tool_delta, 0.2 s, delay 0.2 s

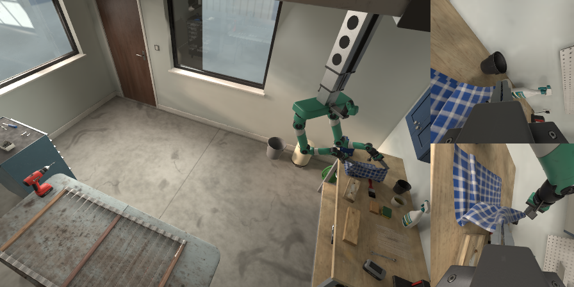R 1329 1518 1329, 89 44 -14, 41 -90 -16, 4. L 1604 1506 1259, 61 43 -66, 6 -86 -51, 2. Base. Camera 2569, 2 70 71, 100 -3 0

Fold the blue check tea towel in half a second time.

R560446537520506495496 L538413501516502496498 B500500500
